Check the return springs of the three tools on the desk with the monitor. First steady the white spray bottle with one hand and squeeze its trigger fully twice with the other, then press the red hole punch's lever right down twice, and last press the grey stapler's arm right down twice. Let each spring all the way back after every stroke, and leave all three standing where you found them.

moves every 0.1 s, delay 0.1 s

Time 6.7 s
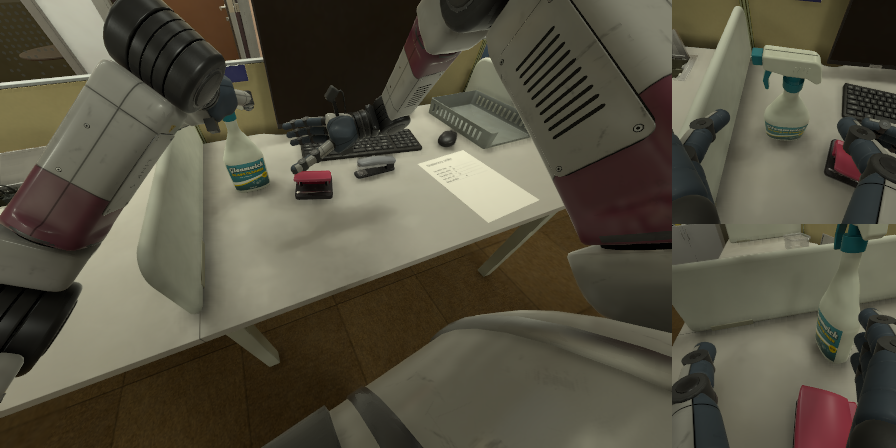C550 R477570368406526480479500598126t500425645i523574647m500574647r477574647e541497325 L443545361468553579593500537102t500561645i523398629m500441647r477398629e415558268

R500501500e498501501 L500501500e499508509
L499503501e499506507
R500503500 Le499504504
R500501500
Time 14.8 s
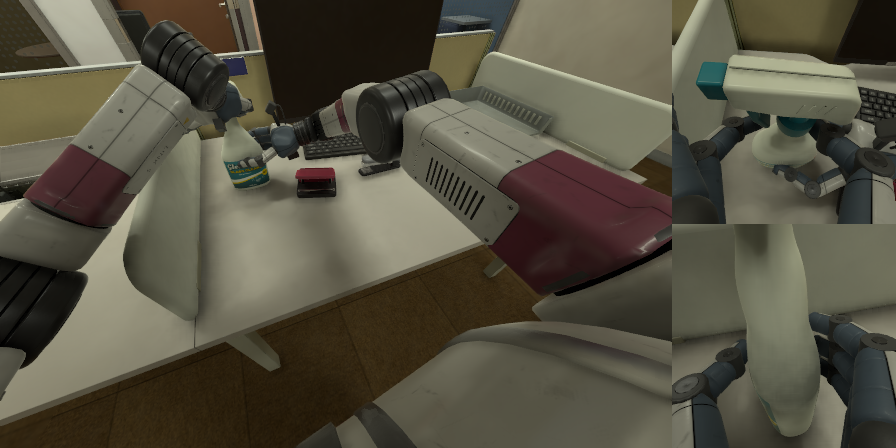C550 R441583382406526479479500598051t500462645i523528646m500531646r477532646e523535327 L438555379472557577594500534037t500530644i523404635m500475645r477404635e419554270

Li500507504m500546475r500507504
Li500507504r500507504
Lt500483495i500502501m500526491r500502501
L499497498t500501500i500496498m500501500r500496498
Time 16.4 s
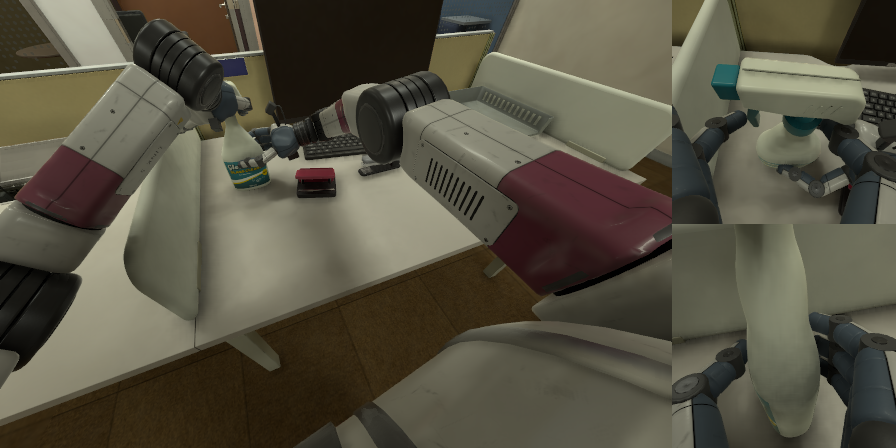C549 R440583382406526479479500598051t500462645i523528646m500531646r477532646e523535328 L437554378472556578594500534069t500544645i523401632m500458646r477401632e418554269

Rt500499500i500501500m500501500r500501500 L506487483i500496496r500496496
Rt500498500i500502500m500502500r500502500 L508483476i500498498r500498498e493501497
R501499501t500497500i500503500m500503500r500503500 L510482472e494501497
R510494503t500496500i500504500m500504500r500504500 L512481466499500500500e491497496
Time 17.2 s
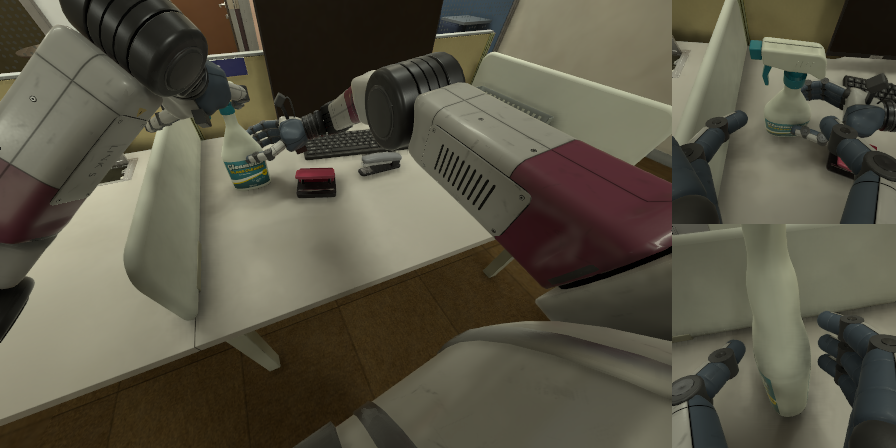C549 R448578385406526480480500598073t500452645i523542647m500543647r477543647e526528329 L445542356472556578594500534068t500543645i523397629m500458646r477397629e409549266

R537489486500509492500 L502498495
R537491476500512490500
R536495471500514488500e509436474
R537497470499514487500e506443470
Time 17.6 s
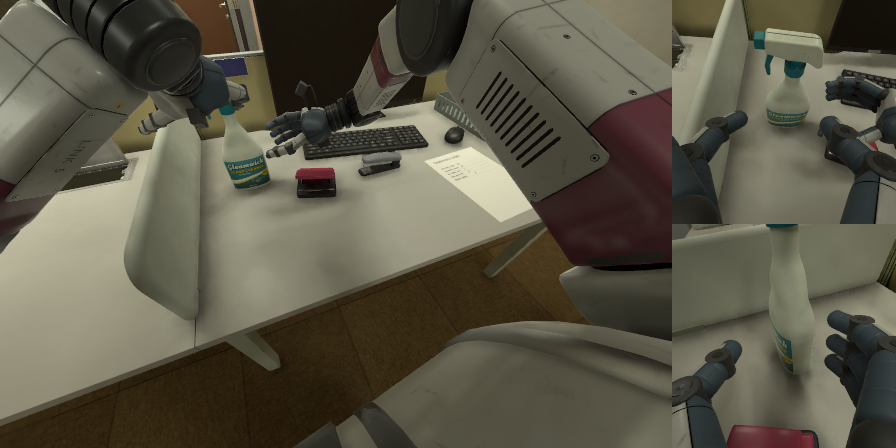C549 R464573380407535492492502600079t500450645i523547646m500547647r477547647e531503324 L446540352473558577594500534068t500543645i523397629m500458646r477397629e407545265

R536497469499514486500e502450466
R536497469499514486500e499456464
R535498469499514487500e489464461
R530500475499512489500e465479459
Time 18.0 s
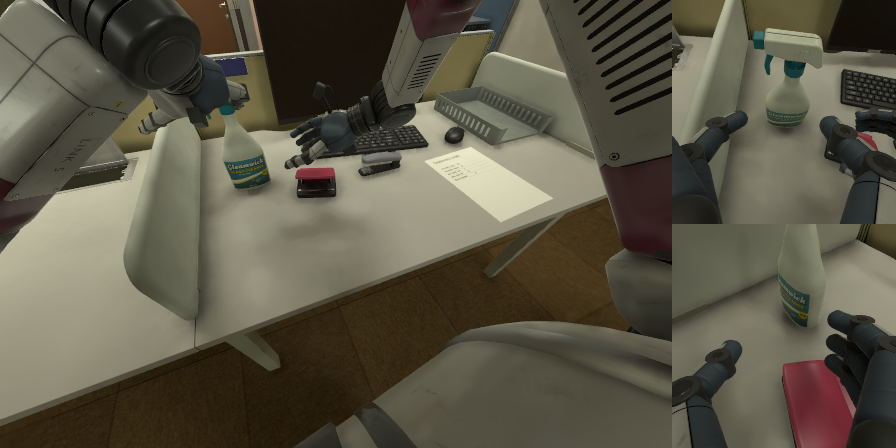C549 R480572367415552512515502599079t500450645i523547646m500547647r477547647e534481310 L446540352473558577594500534068t500543645i523397629m500458646r477397629e407545265

R522500481499510491500e451495462
R512499490500505494500e463502475
L500499500
R501500500
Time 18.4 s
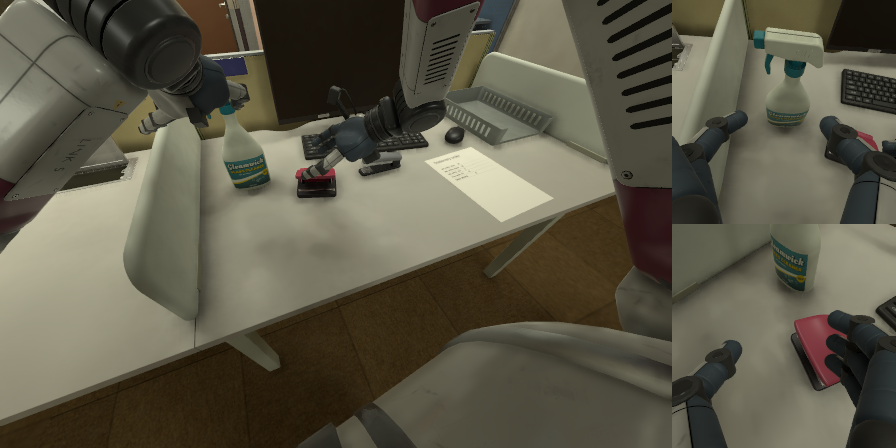C549 R491572359425562523529500596079t500450645i523547646m500547647r477547647e520476296 L446540352473558577594500534068t500543645i523397629m500458646r477397629e408545265

hold
hold
R500500500500501500500
hold
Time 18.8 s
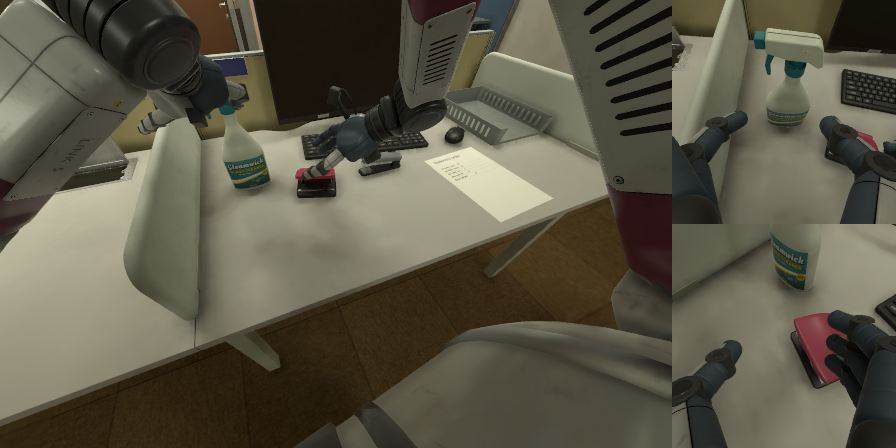C550 R491572359425562523529500596079t500450645i523547646m500547647r477547647e519476295 L446540352473558577594500534068t500543645i523397629m500458646r477397629e407545265

L501500500
hold
R500500500
L500499500
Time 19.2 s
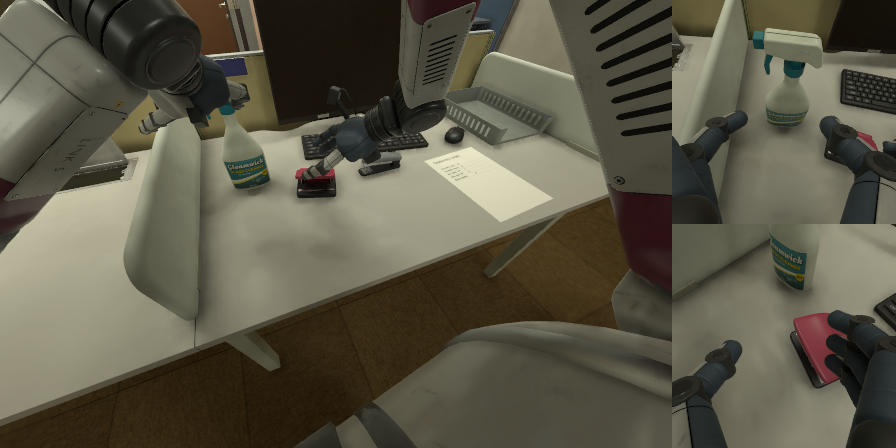C550 R490572359425562523530500596079t500450645i523547646m500547647r477547647e518476295 L446540352473558577594500534068t500543645i523397629m500458646r477397629e407545265

hold
R498502502t500508500i500493500m500493500r500493500
R492507505t500513500i500488500m500488500r500488500
R488513509500499500500i500488500m500488500r500488500
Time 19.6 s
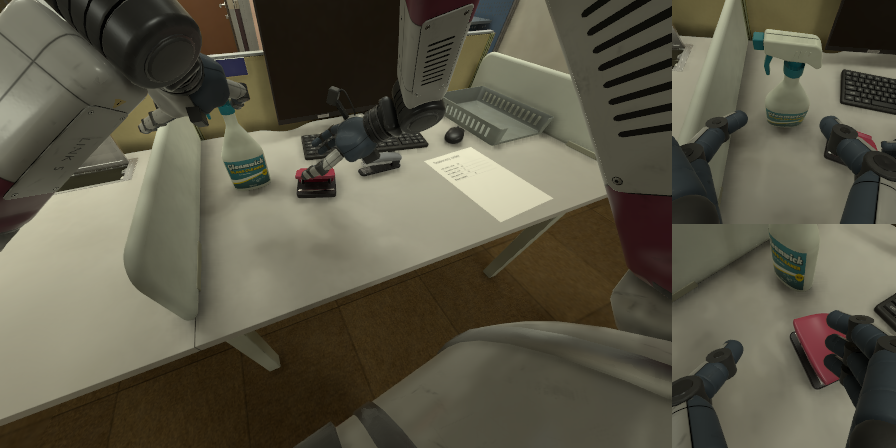C549 R490573360425562523530500596074t500453645i523544646m500545647r477545647e518477295 L446540352473558577594500534068t500543645i523397629m500458646r477397629e407545265

R485517510t500509500i500488500m500488500r500488500
R486520509t500510500i500495500m500495500r500495500
R491519506t500505500i500495500m500495500r500495500
R497519503t500505500i500496500m500496500r500496500
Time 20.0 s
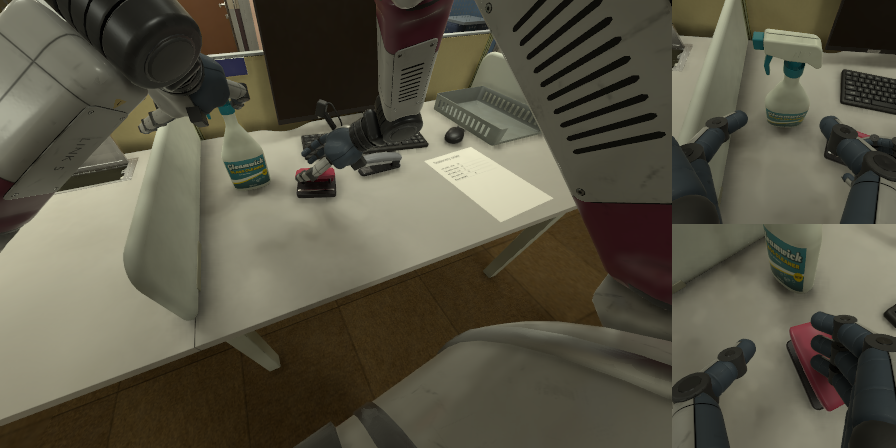C550 R484580363425562522528500596050t500465645i523533646m500533647r477533647e516482300 L446540352473558577594500534068t500543645i523397629m500458646r477397629e407545265

R499518501t500506499
R500521499499500500500t500516496i500492499m500491499r500492499
R499522499t500524492i500487497m500487497r500488498
R499521499t500498500i500501500m500501500r500502501
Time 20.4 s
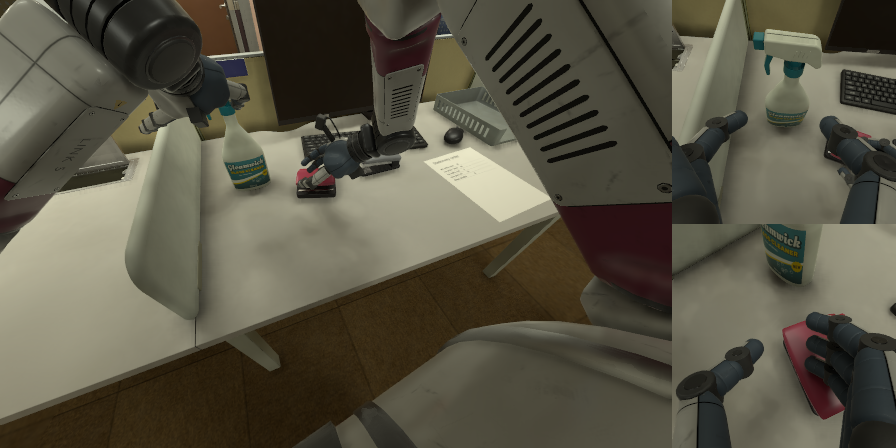C549 R484587365425562523529499596034t500475644i523527646m500527646r477526645e515487305 L446540352473558577594500534068t500543645i523397629m500458646r477397629e407545265

Ri500504501m500504501r500505503
R499517497r500507505
Rr500506505
Rt500497501r500507506
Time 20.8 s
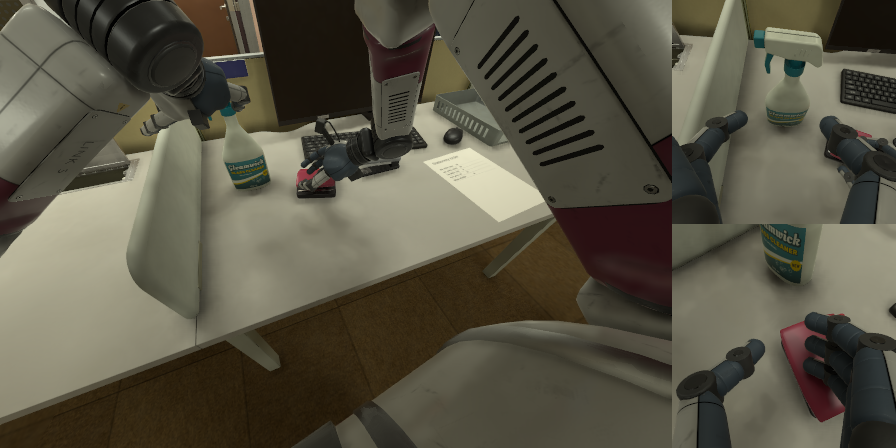C549 R483587366425561525529496596038t500472644i523528646m500528647r477525643e515489306 L446541353473558577594500534068t500543645i523397629m500458646r477397629e407546266

R500513498m500501500r500509506
R500506498
R499497499r500510506
R499486499r500511505e502491493
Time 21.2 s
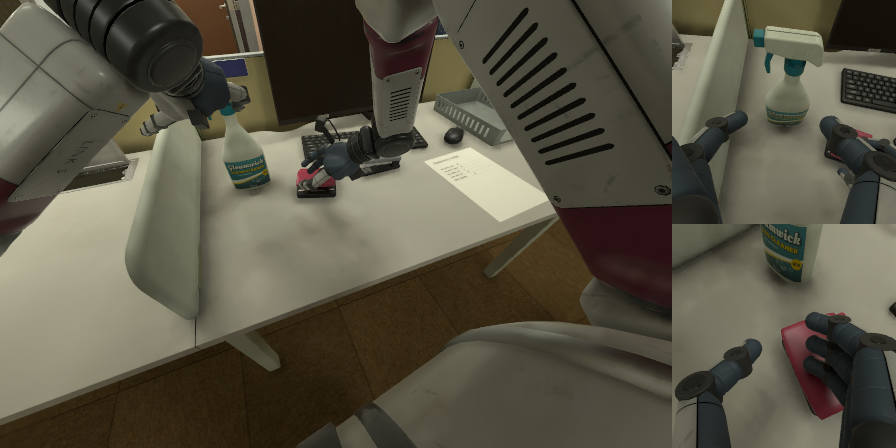C549 R484586364426562524529497596041t500470645i523528647m500528647r477526646e515487304 L446541352473558577594500534068t500543645i523397629m500458646r477397629e407546265

R499479500
R499483500r500509503
R499489501r500502500
R500495500r500495498
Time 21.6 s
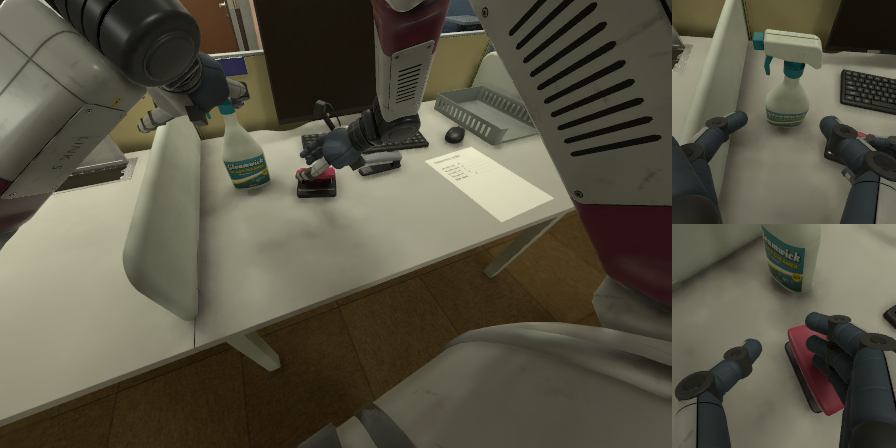C550 R484579364425562523529500596041t500470645i523528647m500528647r477536650e515483300 L447540352473558577594500534068t500543645i523397629m500458646r477397629e407545265

R500503499r500493497
R500513500
R500519500r500497498
R500521500
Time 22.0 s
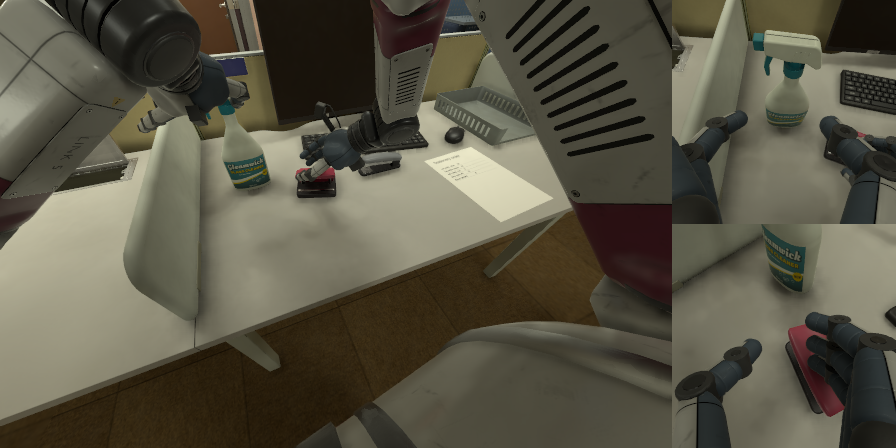C549 R484581364425562522529500596041t500470645i523528647m500528647r477530647e516483301 L446540352473558577594500534068t500543645i523397629m500458646r477397629e407545265

R500522499
R500522500
R500520500r500504502
R500516500r500506503
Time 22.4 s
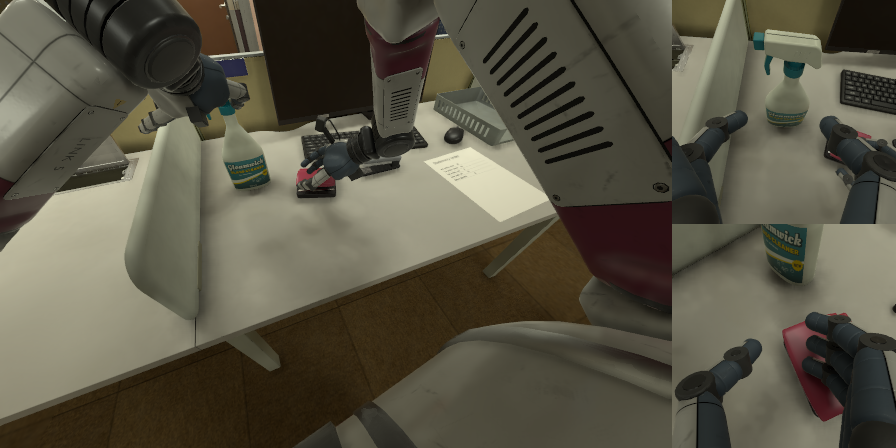C549 R483587365425561523528499596041t500470645i523528647m500528647r477523644e515488305 L446540352473558577594500534068t500543645i523397629m500458646r477397629e407545265

R500517499r500508504
Rr500509505
Rr500511506
Rr500512506
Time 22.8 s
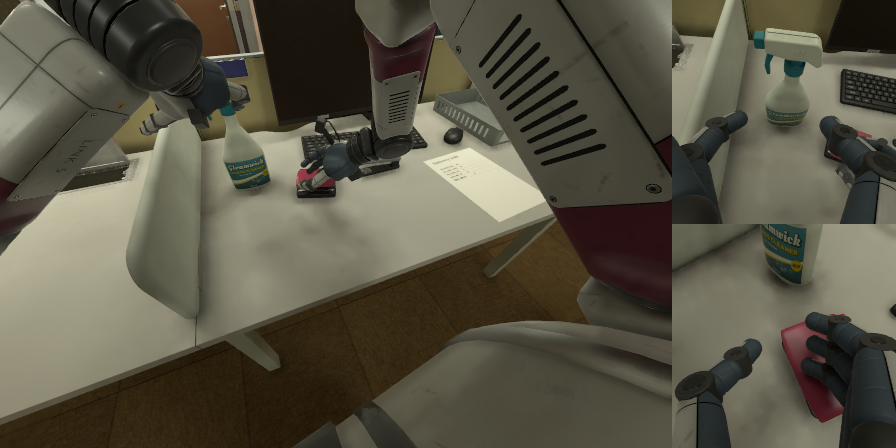C549 R483587365425561524529497596041t500470645i523528647m500528647r477523643e515488306 L446540353473558577594500534068t500543645i523397629m500458646r477397629e407546266

Rr500514506
R500513499r500515507
R500503499r500516507
R500491499r500517506
R499478501r500518505e502487489
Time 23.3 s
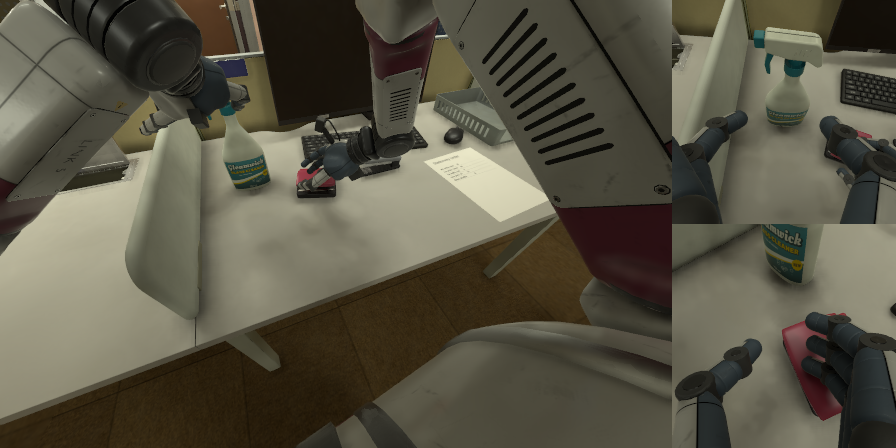C549 R484586364425562524528498596041t500470645i523528647m500528647r477524646e515487304 L446540352473558577594500534068t500543645i523397629m500458646r477397629e407545266

R501469502498501501500r500517503
R505468504499503501500
R513472507500507501500r500493497
R522487511500512501500r500489497
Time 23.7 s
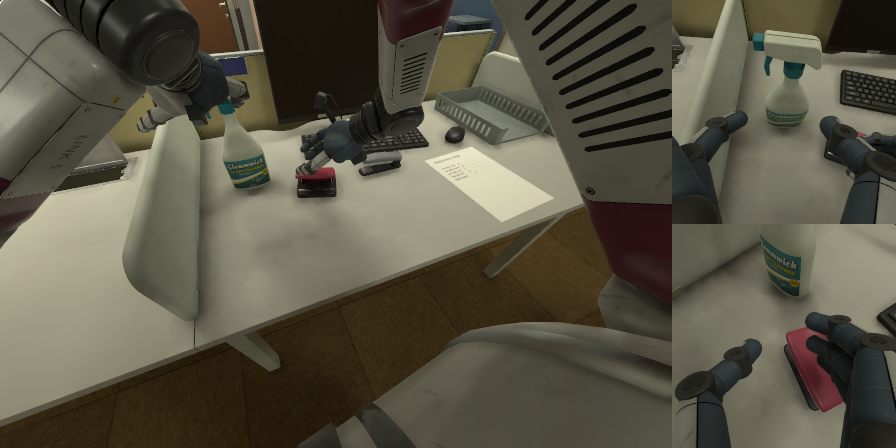C550 R485574364426562524531500595041t500470645i523528647m500528647r477541650e516480297 L447539352473558577594500534068t500543645i523397629m500458646r477397629e407544265

R527500516499516501500r500489497
R529505519500518500500
R530504518500519500500r500497499
R530504517500518500500e500502503
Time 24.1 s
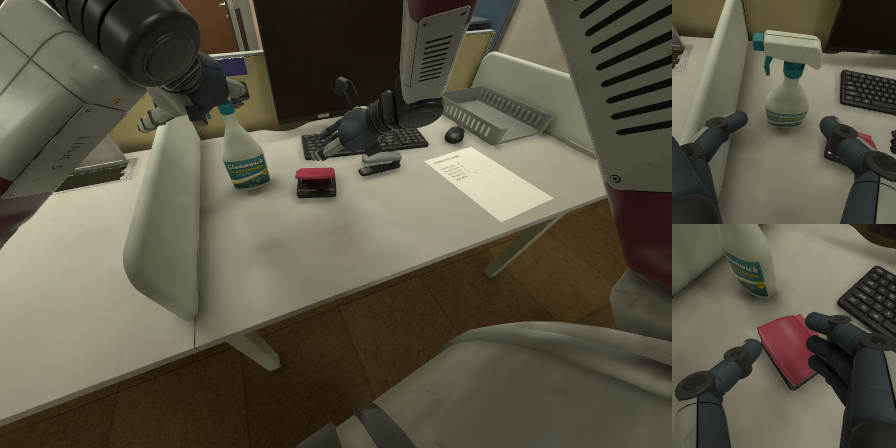C550 R495571371432561540550500586041t500470645i523528647m500529647r477530647e519477296 L446540352473558577594500534068t500543645i523397629m500458646r477397629e407545265

R530506518500518500500e497504503
R530507518500518500500
R530506517500518500500
R529504518501518500500
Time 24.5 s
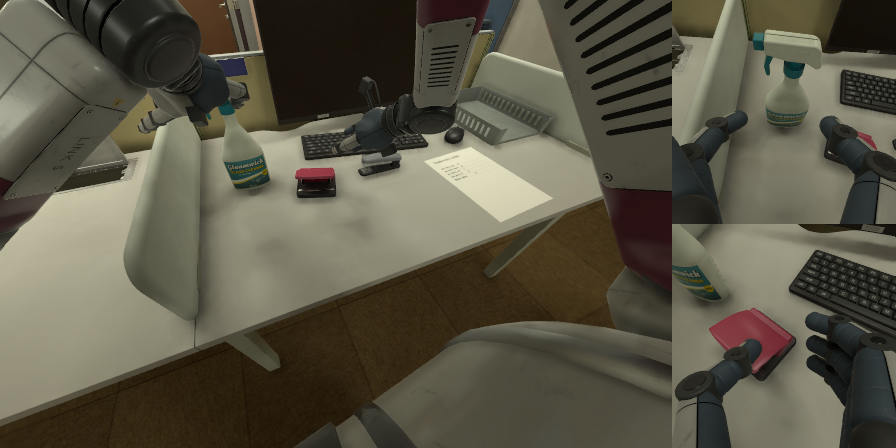C549 R509573379444561556571500570041t500470645i523528647m500529647r477529647e520478298 L446540352473558577594500534068t500543645i523397629m500458646r477397629e407545265

R526504516501517500500
R521505513500513500500e496506504
R514504509500509499500
R507502504
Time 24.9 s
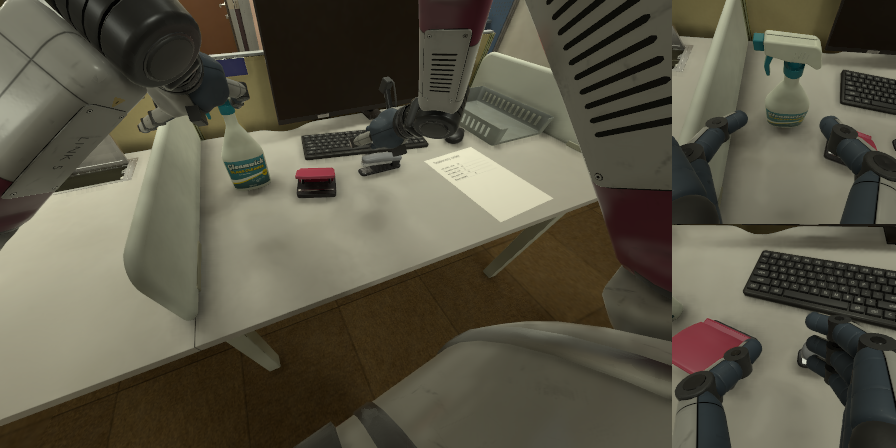C550 R520574386459560568586501551041t500470645i523528647m500529647r477529647e520479300 L446540352473558577594500534068t500543645i523397629m500458646r477397629e407545265

hold
hold
hold
R499501500
hold
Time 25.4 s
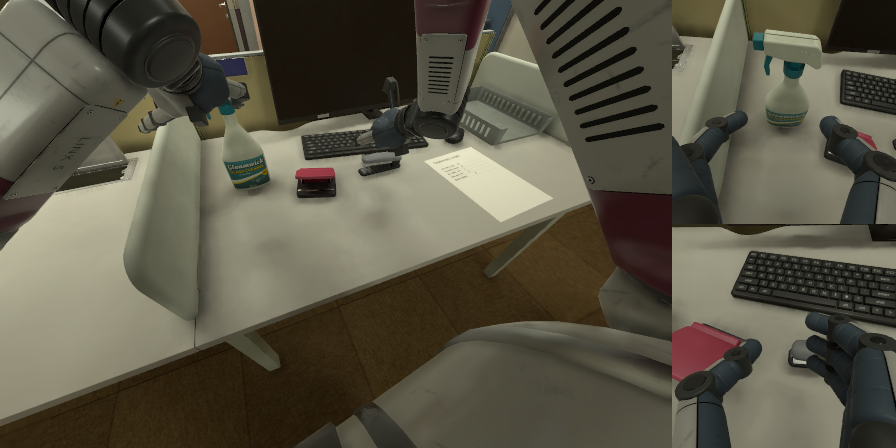C550 R522574387462560570588500548041t500470645i523528647m500529647r477529647e519480300 L446540352473558577594500534068t500543645i523397629m500458646r477397629e407545265

hold
R499502500
hold
hold
hold
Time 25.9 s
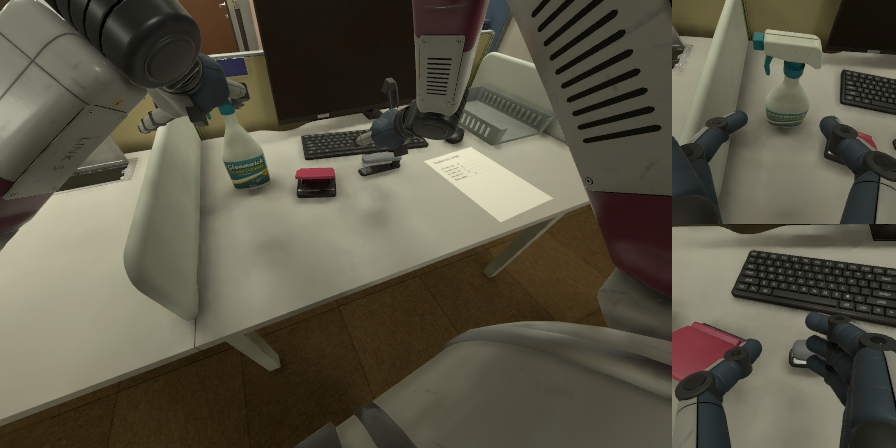C550 R522575387462561570588500548041t500470645i523528647m500529647r477529647e519480300 L446540352473558577594500534068t500543645i523397629m500458646r477397629e407545265

R497506506500501501500
R494512512
R493518515
R493520515
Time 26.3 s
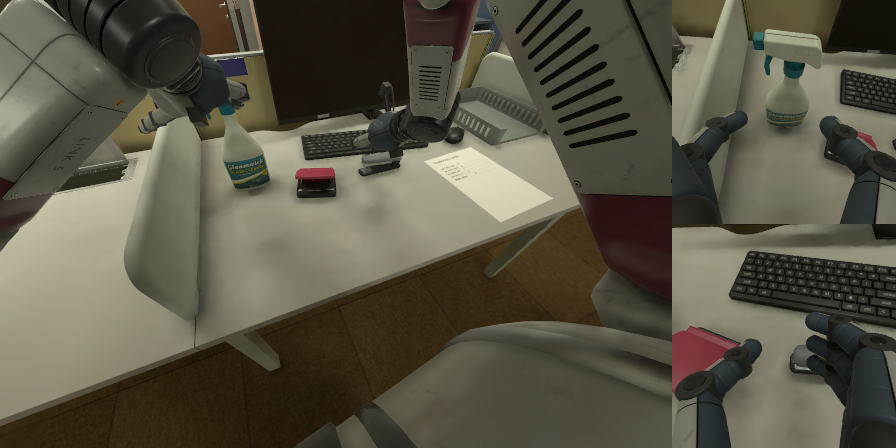C550 R520578391462560570588500547041t500470645i523528647m500529647r477529647e518482302 L446540352473558577594500534068t500543645i523397629m500458646r477397629e407545265

R495520510e494518513 L500500500
R498519505e492518509
R499519502e494515508
R500519500e496514508
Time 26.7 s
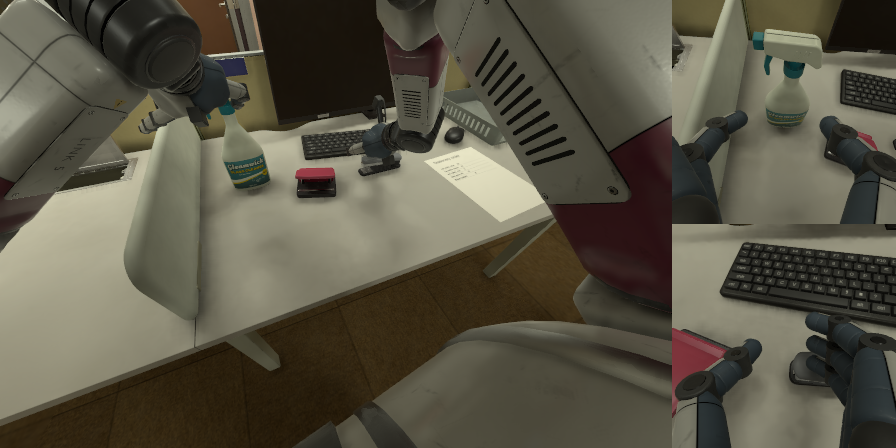C550 R518586395462560570588500547041t500470645i523528647m500529647r477528646e516490308 L446540352473558577594500534068t500543645i523397629m500458646r477397629e407545265

R500523499
R501522499
R501518498r500504503
Rr500505503
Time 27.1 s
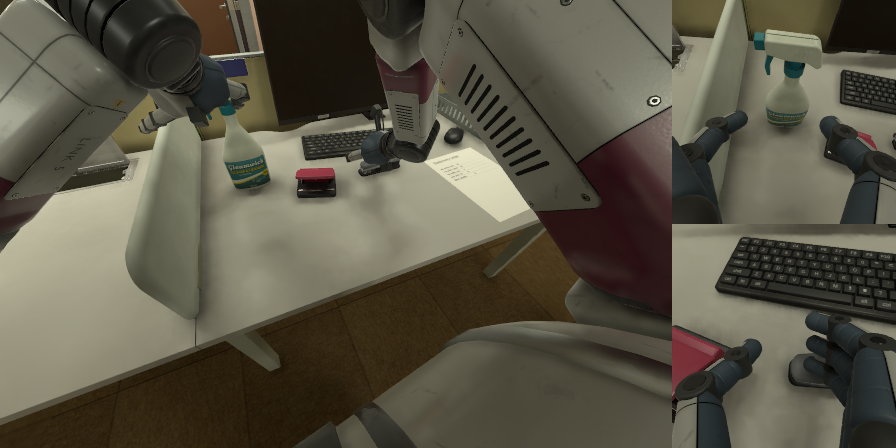C549 R518590396462558572588499548041t500470645i523528647m500529647r477525644e515495311 L446540352473558577594500534068t500543645i523397629m500458646r477397629e407545266

R501518498496501501500r500506504
Rr500507504
R501516498r500508504
R501509498r500509505
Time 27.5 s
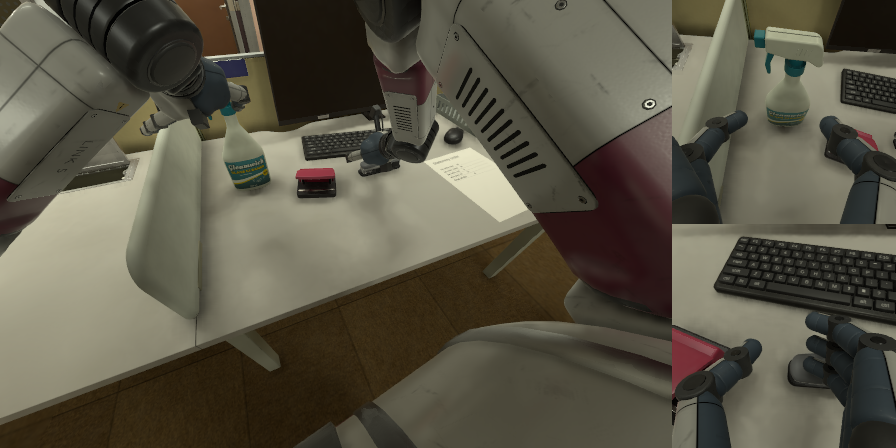C549 R518590396463559572588498547041t500470645i523528647m500529647r477525644e514495311 L446541352473558577594500534068t500543645i523397629m500458646r477397629e407546266

R501500498
R502490499r500510505
R502481500e507484493
R501482500r500510503
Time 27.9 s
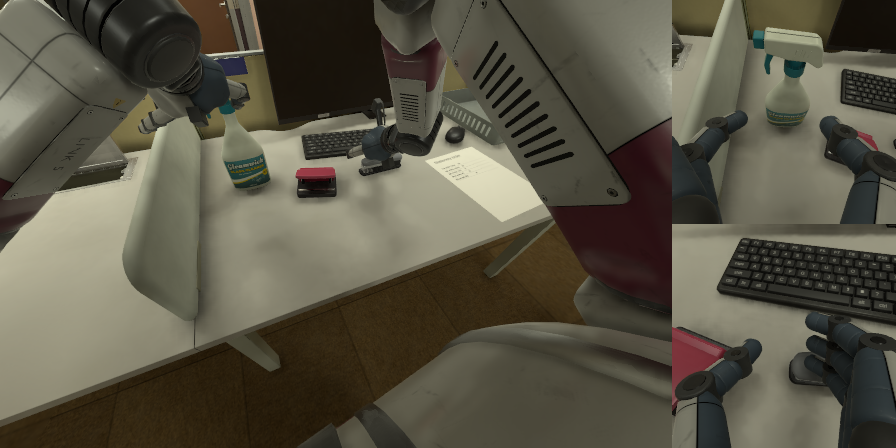C549 R518585394463560571588499547041t500470645i523528647m500529647r477527648e516491308 L447540352473558577594500534068t500543645i523397629m500458646r477397629e407545265

R501487501r500507501
Rr500497498
R500500500r500494497
R500511500
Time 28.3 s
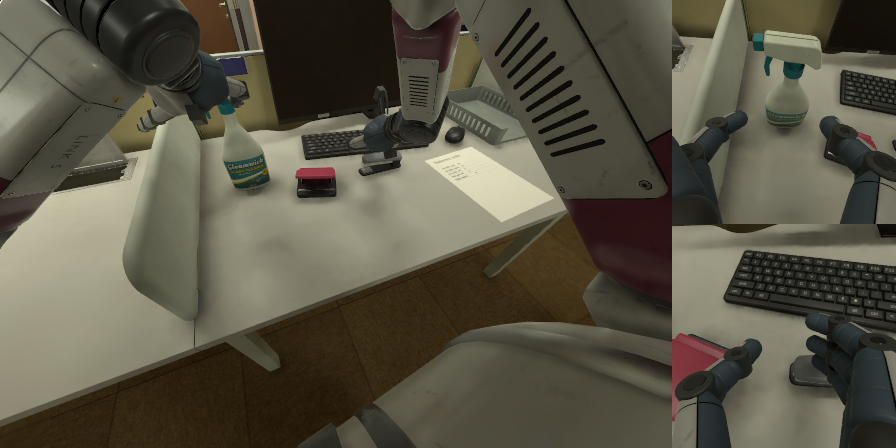C549 R518581394462560570588501547041t500470645i523528647m500529647r477533649e518486305 L447539352473558577594500534068t500543645i523397629m500458646r477397629e407545265

R500518500r500497499
R499520500
R499520500
R500522500
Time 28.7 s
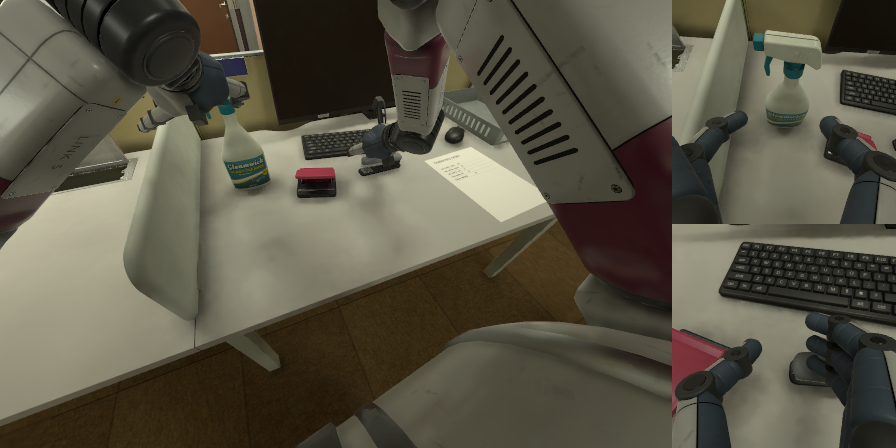C549 R518586394462560571588500547041t500470645i523528647m500529647r477529647e517490308 L446539352473558577594500534068t500543645i523397629m500458646r477397629e407545265

R500522500e494516507
R500518499r500502501e495512505
R500518498r500504502
hold
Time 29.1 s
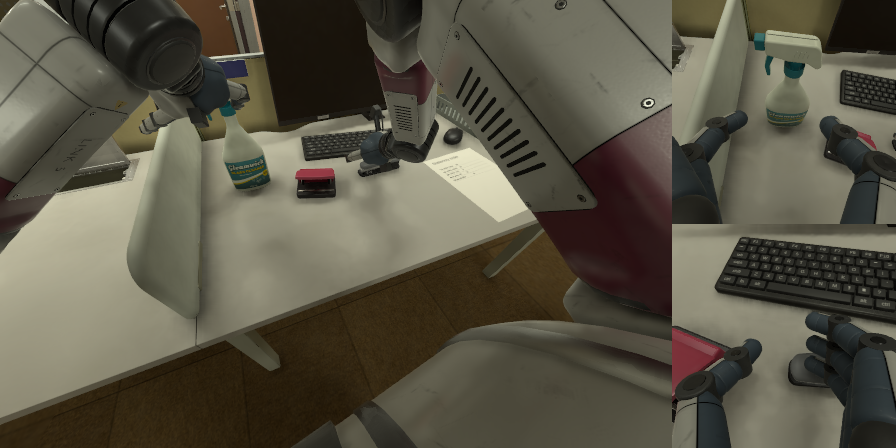C549 R518590396462559572588499547041t500470645i523528647m500529647r477526645e515495311 L446540353473558577594500534068t500543645i523397629m500458646r477397629e407545266

Rr500504503
Rr500505504
Rr500506504
R500516498t500496500i500505500m500504500r500511504
R499509498t500487500i500513500m500513500r500522503
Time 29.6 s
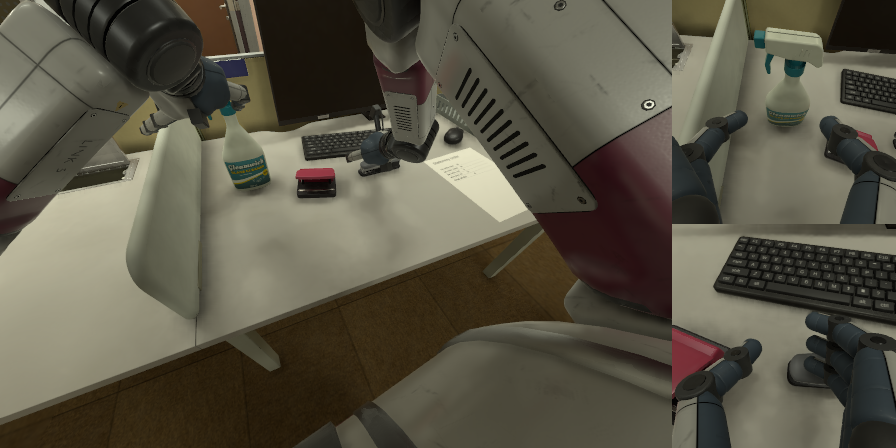C549 R518590396463559572588498547041t500470645i523528647m500529647r477526645e514495310 L446540352473558577594500534068t500543645i523397629m500458646r477397629e407546266

R497499497t500485500i500515500m500514500r500528503
R497487497t500488500m500511500r500529502
R497476497r500529500e506479487
R497471498r500524499e506478485
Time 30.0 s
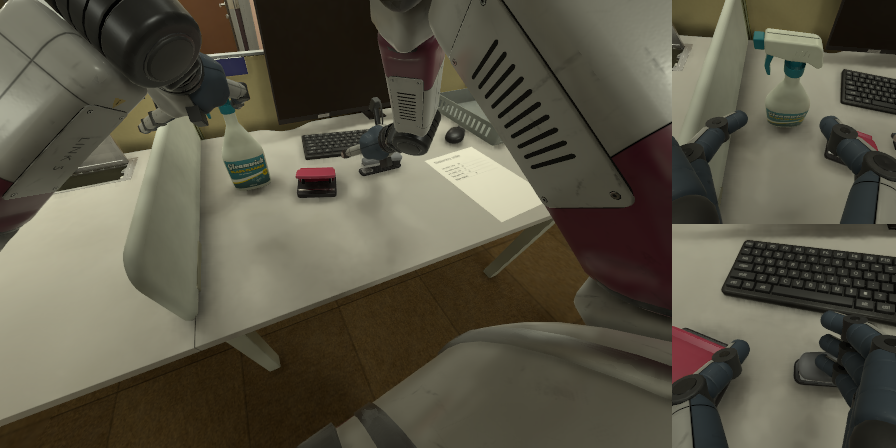C549 R517585393463560571588499547067t500457645i523542647m500542647r477544648e515490307 L447540352473558577594500534068t500543645i523397629m500458646r477397629e407545265

R496465499r500502499e509475483
R498461499r500489500e511472480
R500459500r500486500e513473480
R500466500r500490500e503484483
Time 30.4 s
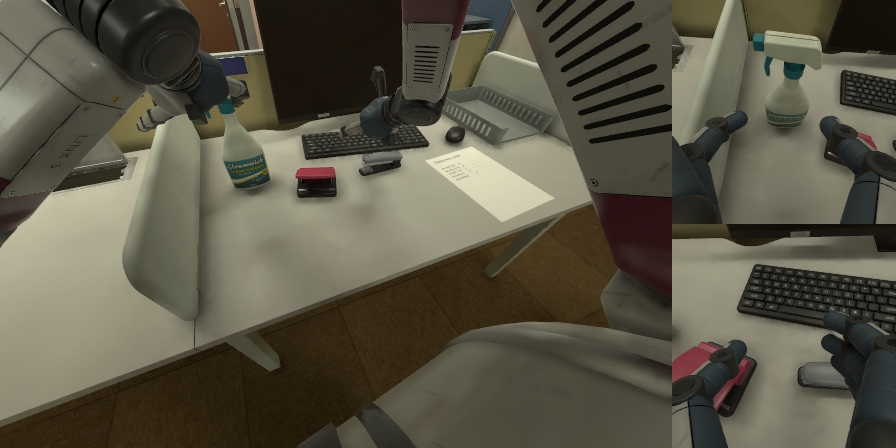C550 R516569392462560570588501547070t500455645i523543647m500543647r477551647e518480299 L447539352473558577594500534068t500543645i523397629m500458646r477397629e407545265

R499479500e490496486
R499490501e488502492
hold
hold
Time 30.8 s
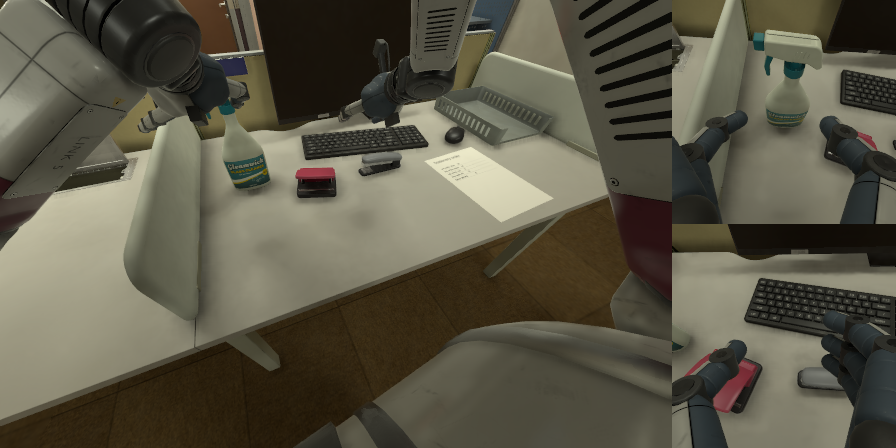C550 R515560393462560570588501547070t500455645i523543647m500543647r477544647e517476293 L446540352473558577594500534068t500543645i523397629m500458646r477397629e407545265

hold
hold
hold
R501502500
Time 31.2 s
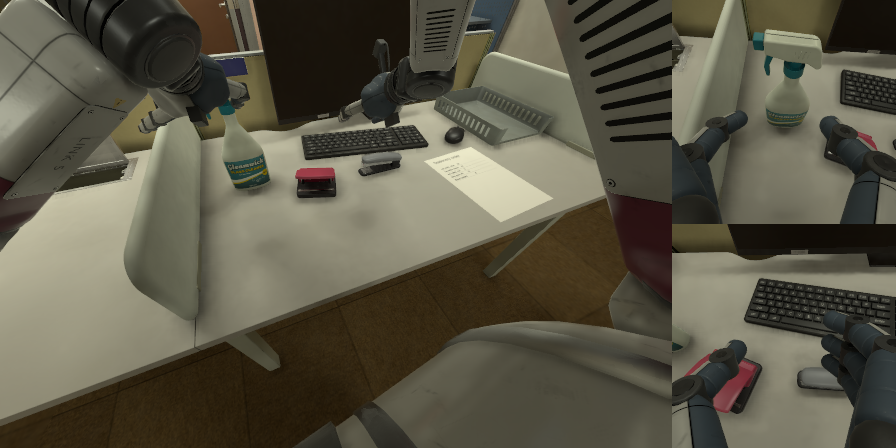C550 R515560393462560570588501547070t500455645i523543647m500543647r477544647e516476293 L446540352473558577594500534068t500543645i523397629m500458646r477397629e407545265

hold
hold
hold
hold
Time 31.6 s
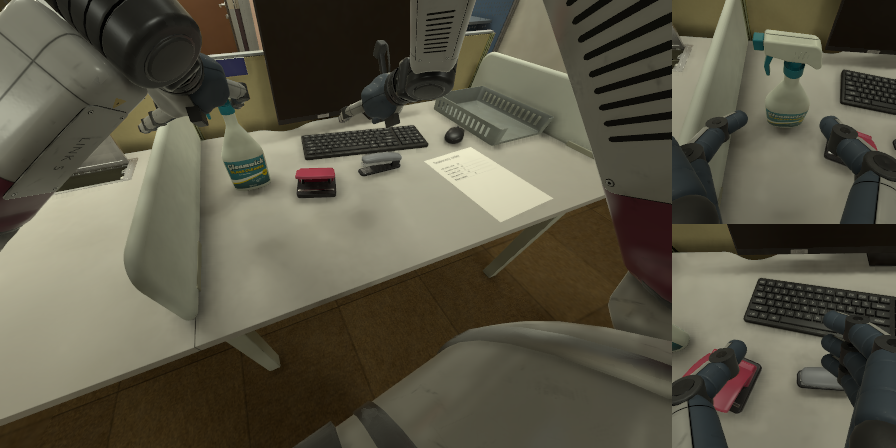C550 R516561393462560570588501547070t500455645i523543647m500543647r477544647e517476293 L446540352473558577594500534068t500543645i523397629m500458646r477397629e407545265

hold
hold
hold
hold
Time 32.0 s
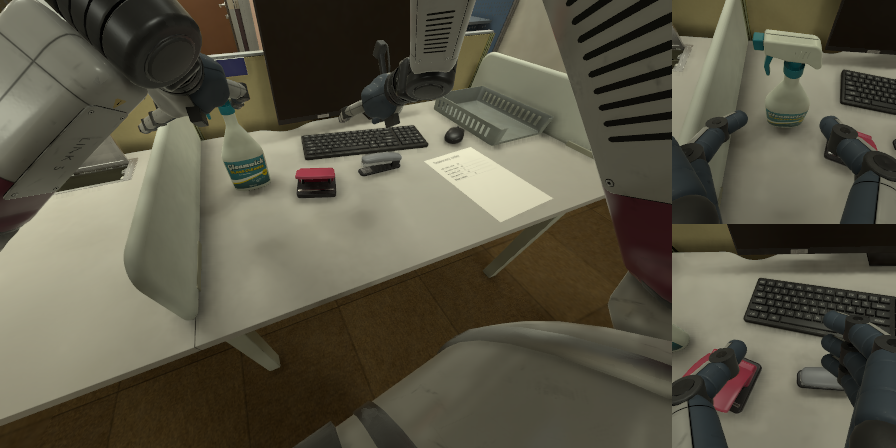C550 R516561393462560570588501547070t500455645i523543647m500543647r477544647e516476293 L446540352473558577594500534068t500543645i523397629m500458646r477397629e407545265

hold
hold
hold
hold
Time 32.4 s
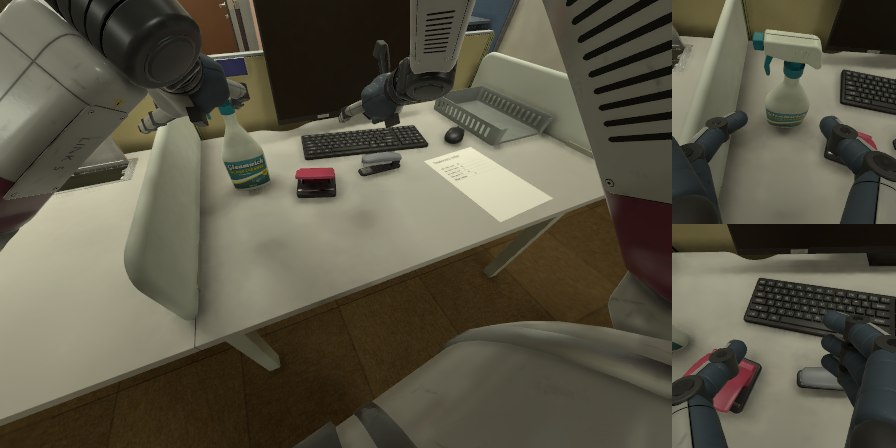C550 R516561393462560570588501547070t500455645i523543647m500543647r477544647e516476293 L446540352473558577594500534068t500543645i523397629m500458646r477397629e407545265

done
